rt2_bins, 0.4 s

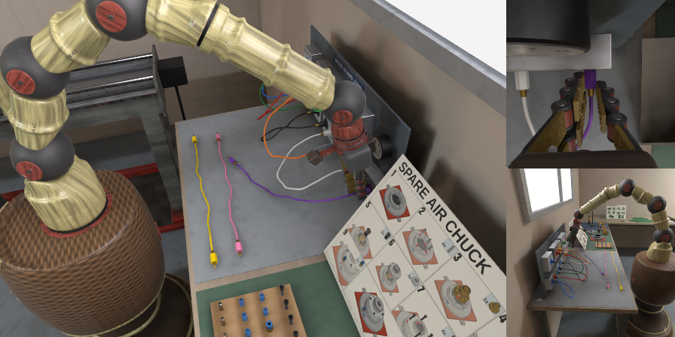R 685 -306 858, 25 2 -97, -18 -98 -7, 12. Base. Camera 255 -801 1506, 24 71 -66, 91 -40 -9

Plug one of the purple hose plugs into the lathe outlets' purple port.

0 128 128 128 128 129 128 204 128 128 128
